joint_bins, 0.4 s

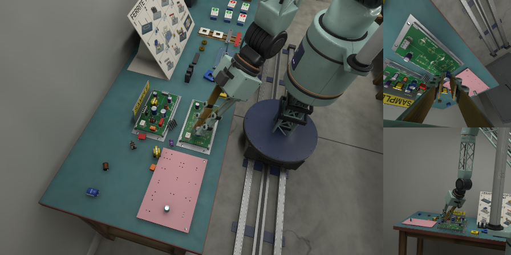R joints -53 43 135 0 -32 16, 465 579 78, 33 44 -83, -63 76 15, 20. Torso joints 158. Base. Camera 418 1045 772, 9 -54 -84, -96 -28 7

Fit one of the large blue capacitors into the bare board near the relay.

122 129 134 181 122 99 0 128 128 128 128
